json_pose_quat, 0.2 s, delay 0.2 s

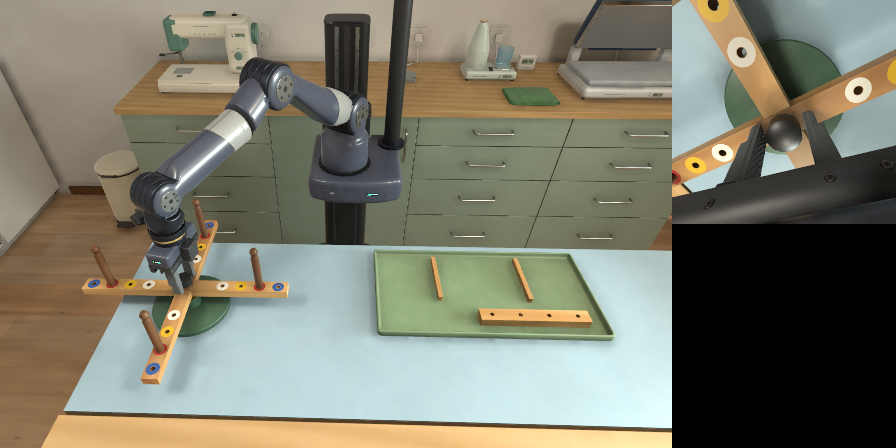R 612 -328 86, 1 -1 -100, -98 17 -1, 41. Base. Camera 1226 27 766, -77 -4 -64, -4 100 -1
{"arm": {"position": [0.612, -0.328, 0.086], "rotation": [0.001, 0.643, -0.766, 0.007], "gripper": 0.041}, "base": [0.000, 0.000, 0.000]}

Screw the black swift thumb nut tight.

{"arm": {"rotation": [0.003, 0.900, -0.435, 0.004]}}
